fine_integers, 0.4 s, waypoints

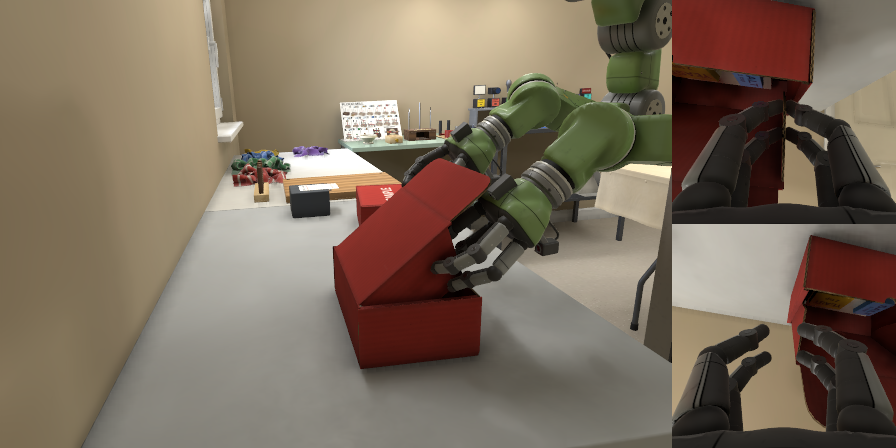R 420 -146 165, 80 -1 -60, -11 98 -16, 30, tips 18 -23 146, 18 23 147, -18 23 146, -18 -24 146. L 464 98 117, 78 0 -63, -7 99 -8, 0, tips 18 6 146, 18 -6 146, -18 -7 146, -18 6 146. Base. Camera 674 624 346, -13 -95 -28, -99 14 -4
41982,-14641,16458,-2111,22016,-1235,3031,1819,-2335,14625,1842,2296,14693,-1842,2267,14645,-1842,-2376,14603,46364,9796,11742,-1165,22500,-542,0,1819,617,14557,1842,-623,14601,-1842,-651,14563,-1842,610,14596,0,0,0

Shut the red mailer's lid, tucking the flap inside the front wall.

41613,-17074,18680,-5452,21338,-3120,3030,1819,-2380,14618,1842,2272,14707,-1842,2230,14664,-1842,-2281,14704,46386,9809,11725,-1159,22460,-519,0,1825,-1558,13244,1842,2495,12543,-1842,2381,12635,-1842,-2332,12765,14,2,3
